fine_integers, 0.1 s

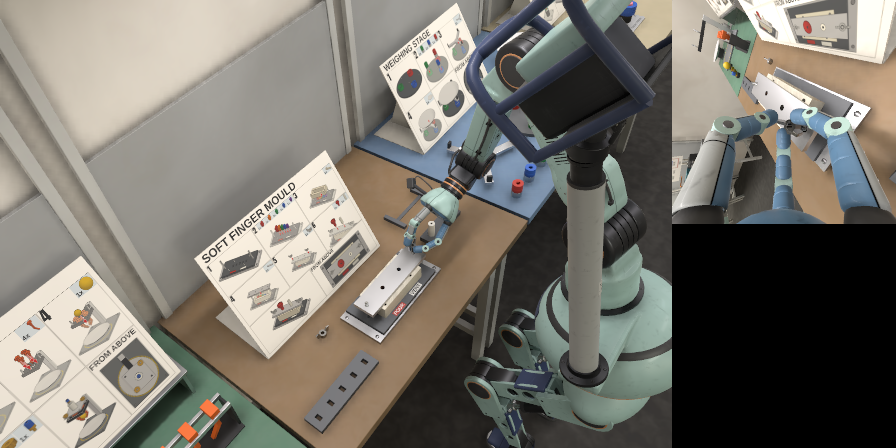R 333 140 103, 16 85 -50, -10 -49 -87, 18, tips 0 -17 146, 15 8 147, -15 8 147. Base. Camera -185 866 1146, 50 -47 -73, -77 -63 -12
33321,13990,10344,-20851,2034,-1056,1751,0,-1660,14618,1480,836,14709,-1468,786,14685,0,0,0

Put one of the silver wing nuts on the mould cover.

33212,14182,10250,-21450,2072,-1035,281,0,-1600,14615,1094,749,14492,-1154,748,14561,9,-10,0
